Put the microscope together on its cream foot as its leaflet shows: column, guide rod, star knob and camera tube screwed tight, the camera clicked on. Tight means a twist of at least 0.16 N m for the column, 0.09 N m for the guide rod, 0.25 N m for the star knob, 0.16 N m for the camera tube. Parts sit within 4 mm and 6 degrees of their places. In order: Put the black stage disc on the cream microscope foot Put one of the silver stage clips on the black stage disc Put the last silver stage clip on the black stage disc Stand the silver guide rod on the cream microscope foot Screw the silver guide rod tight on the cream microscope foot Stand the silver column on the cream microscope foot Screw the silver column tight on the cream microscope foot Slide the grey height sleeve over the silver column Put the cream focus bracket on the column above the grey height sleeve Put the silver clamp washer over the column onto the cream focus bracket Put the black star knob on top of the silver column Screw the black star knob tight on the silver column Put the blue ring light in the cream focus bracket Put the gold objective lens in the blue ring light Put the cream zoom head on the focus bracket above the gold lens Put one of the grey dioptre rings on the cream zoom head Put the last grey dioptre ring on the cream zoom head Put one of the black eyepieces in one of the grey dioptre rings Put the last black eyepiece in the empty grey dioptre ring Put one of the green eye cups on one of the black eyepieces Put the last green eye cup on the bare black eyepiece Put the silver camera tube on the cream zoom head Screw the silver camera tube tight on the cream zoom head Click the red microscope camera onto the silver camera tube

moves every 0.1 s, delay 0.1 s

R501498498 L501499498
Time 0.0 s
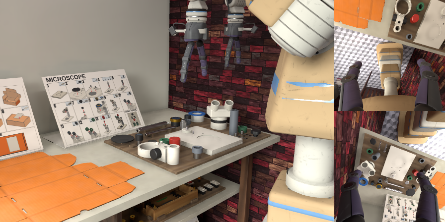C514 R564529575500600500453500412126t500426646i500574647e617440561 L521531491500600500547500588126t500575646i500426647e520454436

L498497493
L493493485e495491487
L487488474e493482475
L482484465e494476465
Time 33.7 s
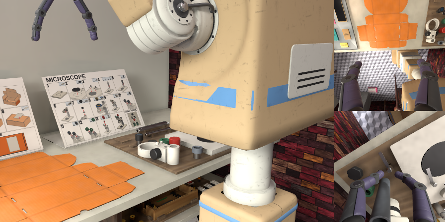C514 R573599580501600499403500476024t500479646i500520646e614498563 L441503450500600500572500570126t500575646i500426647e460435397

R500513498
R500507498
hold
hold
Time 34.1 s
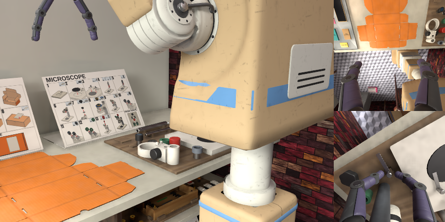C514 R573604580500600499403500476024t500479646i500520646e612501563 L441503450500600500572500570126t500575646i500426647e460435397

hold
Rt500506500i500496500
hold
Rt500506500i500496501
Rt500506500i500496501
Rt500506500i500495500
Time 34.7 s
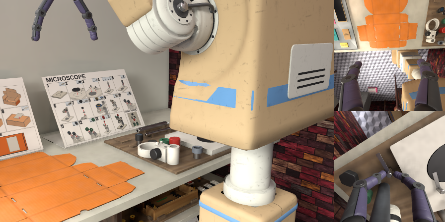C514 R572604580500600499403500476015t500485646i500517647e612501563 L441503450500600500572500570126t500575646i500426647e460435397

Rt500501500i500494500
Rt500503498i500495498
Rt500508496i500488495
Rt500514494i500482491
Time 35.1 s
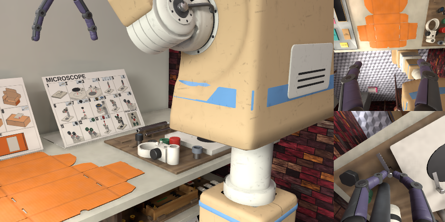C514 R572604580500600499403500476010t500487647i500514648e612501563 L441503450500600500572500570126t500575646i500426647e460435397

Rt500515494i500479490
hold
R500498499t500513494
R499493499
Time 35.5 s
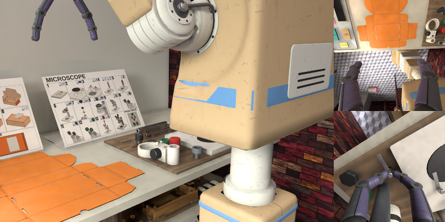C514 R572604580500600499403500476008t500489646i500514647e612501563 L441503450500600500572500570126t500575646i500426647e460435397

R497484498
R491479496
R481481494
R469487492e472492504
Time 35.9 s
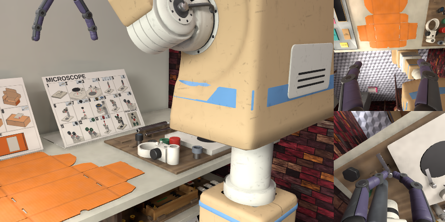C514 R570598580500600500403500476007t500489646i500513647e613499563 L441503450500600500572500570126t500575646i500426647e460434397

R458490490499500500500e460495505
R450492488
R447492486
R445492486499499500500
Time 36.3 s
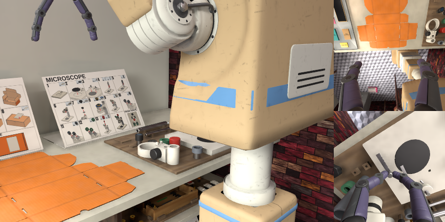C514 R552595576500600499403500476007t500489646i500513647e599497565 L441503451500600500572500570126t500575646i500426647e460435397

R447492486
R453493487
R462496489500500500500
R473502493
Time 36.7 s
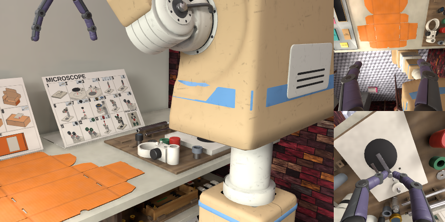C514 R532593571501600497403500475007t500489646i500513647e580498562 L441503450500600500572500570126t500575646i500426647e460434397

R484509496
R493510498
R499506499
hold
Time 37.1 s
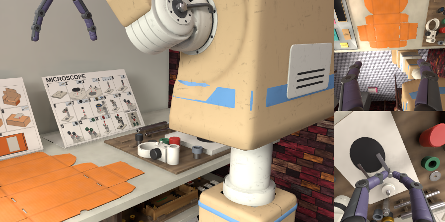C514 R525596569501600497403500475007t500489646i500513647e571501559 L441503450500600500572500570126t500575646i500426647e460434397

hold
R501498499
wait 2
R502498500
hold
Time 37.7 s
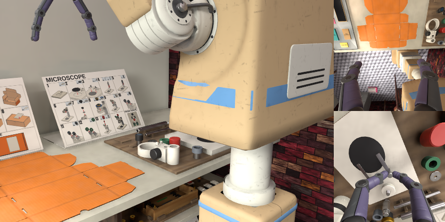C514 R525596569501600497403500475007t500489646i500513647e571501559 L441503450500600500572500570126t500575646i500426647e460434397

hold
hold
R501500498
R501502498
R501503498
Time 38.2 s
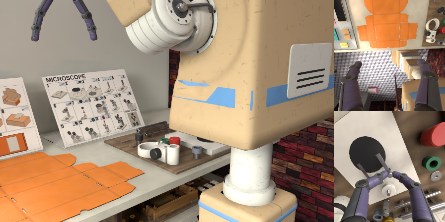C514 R526597569501600497403500475007t500489646i500513647e571501559 L441503450500600500572500570126t500575646i500426647e460434397

R501503499499501501500
R501503499
R501504499
R501504499
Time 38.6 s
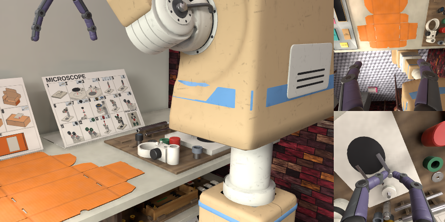C514 R526599569500600496403499476007t500489646i500513647e572502559 L441503450500600500572500570126t500575646i500426647e460434397

R501503499
R501503499
R501504498
R501504498
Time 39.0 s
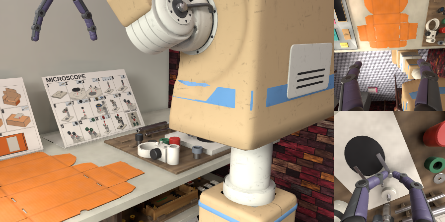C514 R526601569500600496403499476007t500489646i500513647e571504558 L441503450500600500572500570126t500575646i500426647e460434397

R501503499
R501502499
hold
R501498499
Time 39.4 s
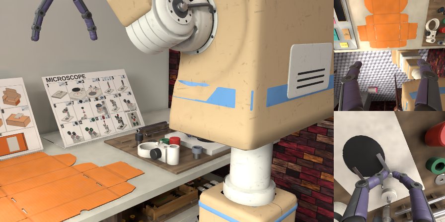C514 R526602569500600497403499476007t500489646i500513647e571505558 L441503450500600500572500570126t500575646i500426647e460434397

hold
hold
hold
hold
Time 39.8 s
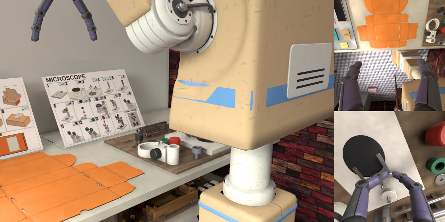C514 R526602569500600497403499476007t500489646i500513647e571504558 L441503450500600500572500570126t500575646i500426647e460434397

hold
Rt500510495i500486494
Rt500504498i500495498
Rt500499500i500501500
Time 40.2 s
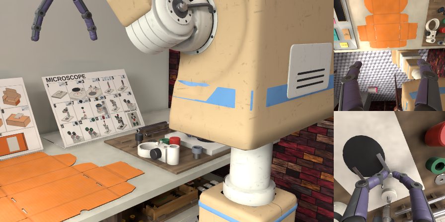C514 R526602569500600497403499476008t500489646i500513647e571504558 L441503450500600500572500570126t500575646i500426647e460434397

Rt500497500i500503500
Rt500495500i500504500
Rt500491500i500507500
Rt500493500i500504500
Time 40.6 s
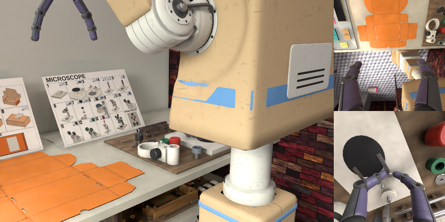C514 R526602569500600497403499476016t500485646i500517647e571504558 L441503450500600500572500570126t500575646i500426647e460434397

Rt500497500
hold
R501498499
R501496499
R501491499
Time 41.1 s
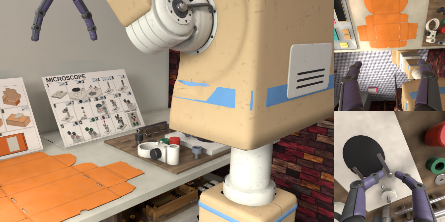C514 R526602569500600496403499476024t500480646i500520647e571504558 L441503450500600500572500570126t500575646i500426647e460434397

R501486499
R501479499
R501475498
R501478498
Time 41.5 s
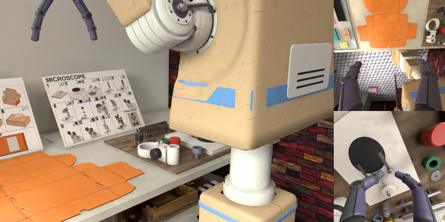C514 R526595569500600497403499476024t500480646i500520647e572502559 L441503450500600500572500570126t500575646i500426647e460434397

R501484499
R501491499
hold
hold
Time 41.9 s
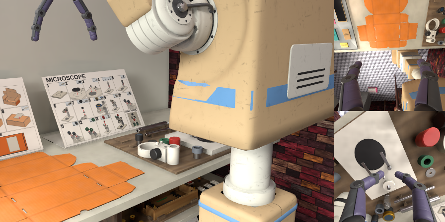C514 R526590569500600497403499476024t500480646i500520647e574498560 L441503450500600500572500570126t500575646i500426647e460434397

hold
B502497504
R501498499 B506488517
B513475535
B520464551
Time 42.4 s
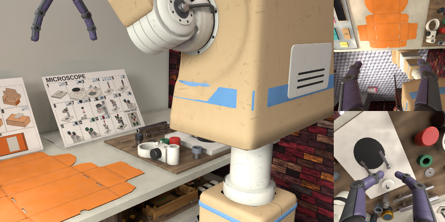C514 R524590570500600497403499474024t500480646i500520647e572498562 L441503449500600500570500571126t500575646i500426647e462434397

B525456562
B527452569
B527453567
B524457560
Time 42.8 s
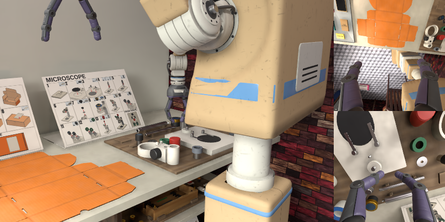C514 R508590583501600496409499459024t500480646i500520647e556498581 L446503451500600500558500582126t500575646i500426647e474435402

B518468545
B511480528
hold
hold
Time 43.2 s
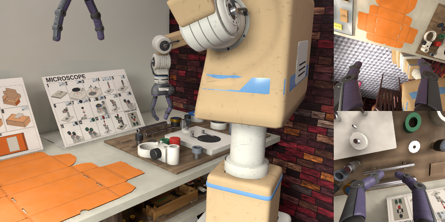C514 R493590591501600496415499447024t500480646i500520647e541498596 L449503451500600500546500589126t500575646i500426647e484435405

hold
hold
hold
hold
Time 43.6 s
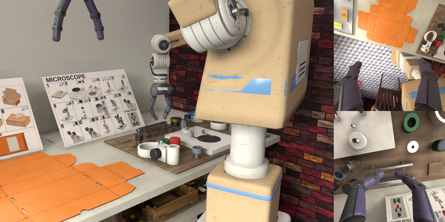C514 R493590590501600497415499447024t500480646i500520647e541498596 L449503450500600500546500589126t500575646i500426647e485434406

hold
hold
R502499500499505502500t500502500i500496499
R504500502497510504500t500505498i500491497
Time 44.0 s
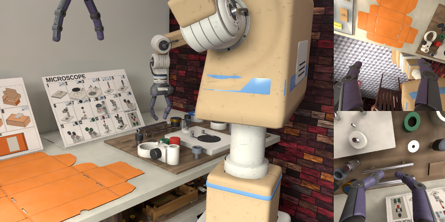C514 R493590590501600497415499447024t500480646i500520647e541498596 L449503451500600500546500589126t500575646i500426647e484434406

R506501504495516506500t500502500i500496499
R508502505493521508500t500499501i500502501
R509503505491524509500
R509502506489526509500
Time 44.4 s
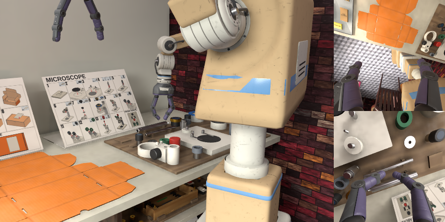C514 R494591592492599491407490466017t500482646i500515646e549500602 L449503451500600500546500589126t500575646i500426647e484434406

R508502506488525508500
R508502506487525508500
R508503505486524507500
R508503505485524507500
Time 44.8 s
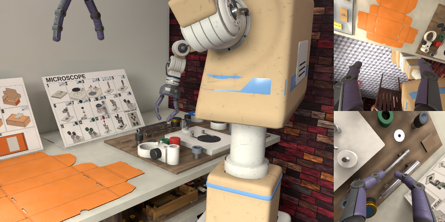C514 R497592594476595481403476503020t500481646i500518647e564505608 L449503451500600500546500589126t500575646i500426647e484434406

R508503505484524506500
R508502505483523506500
R508502506482522505500
R508503505482521504500
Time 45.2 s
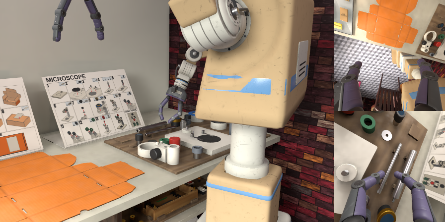C514 R499594596461587471413474541020t500481646i500518647e577510611 L449503451500600500546500589126t500575646i500426647e484435406

R507503504483518503500
R505502502487513503500e510504500
R500504499491509502500
R497507497495506501500
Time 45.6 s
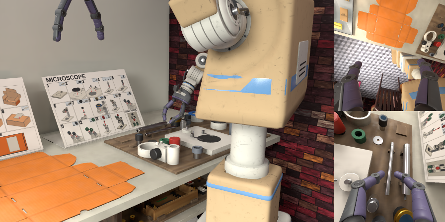C514 R502595598449578464427483566020t500481646i500518647e585513611 L449503451500600500546500589126t500575646i500426647e484435406

R497506496
hold
hold
hold
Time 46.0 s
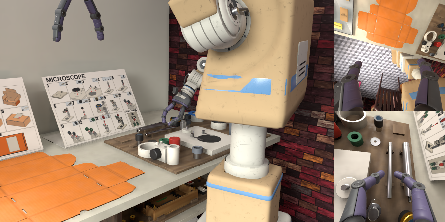C514 R501598598447576463431486571020t500481646i500518647e585515610 L449503451500600500546500589126t500575646i500426647e484435406

hold
R500498498
R498498498
hold
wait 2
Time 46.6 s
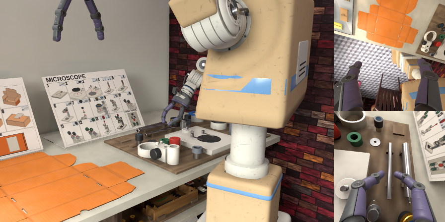C514 R500598597447576463431486571020t500481646i500518647e584515610 L449503451500600500546500589126t500575646i500426647e484435406

R497503497
R493508494499500501500
R490512491
R489513491
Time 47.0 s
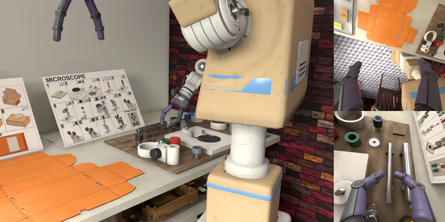C514 R498600596446575462431486571020t500481646i500518647e583516610 L449503451500600500546500589126t500575646i500426647e484435406

R490512492
R493509493
R497505495
hold
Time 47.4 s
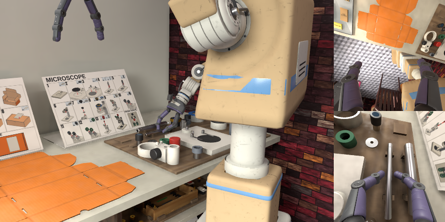C514 R494605594446575462431486571020t500481646i500518647e578520608 L449503451500600500546500589126t500575646i500426647e484435406

R500499499
hold
Rt500506500i500495500
hold
Rt500506500i500494500
Rt500501500i500494500
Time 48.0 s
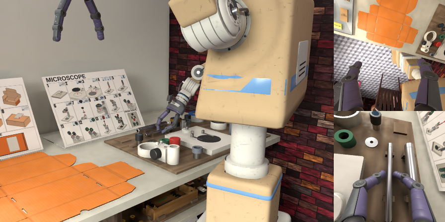C514 R494606593446575462431486571013t500485646i500515647e578521608 L449503451500600500546500589126t500575646i500426647e484435406

Rt500505498i500493497
Rt500513494i500482491
Rt500521489i500472484
Rt500522489i500470483
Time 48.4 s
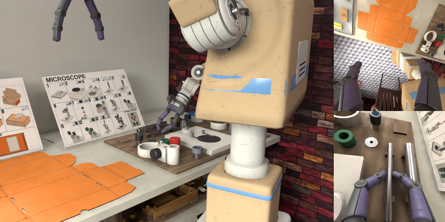C514 R494606593446575462431486571009t500487646i500513647e578521608 L449503451500600500546500589126t500575646i500426647e484435406

hold
hold
R501495499
R501488499
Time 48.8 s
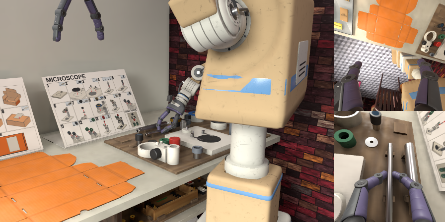C514 R494606593446575462431486571007t500488646i500512646e578521608 L449503451500600500546500589126t500575646i500426647e484434406

R500480499
R501475499501499500500
R503472498502497501500
R507475496504491502500
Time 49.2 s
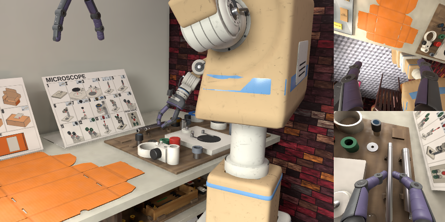C514 R494598593446576463430485570007t500488646i500512646e580518609 L449503451500600500546500589126t500575646i500426647e484434406

R510480494507485503500
R515484492510479505500
R517485491512475507500
R520485490513472509500
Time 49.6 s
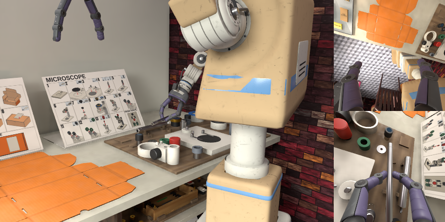C514 R499591591451577459418474551007t500488646i500512646e583512611 L449503451500600500546500589126t500575646i500426647e484434406

R519485490512471509500
R518486491512470509500
R516487492511470510500e500488502
R514488493511470511500e498489502
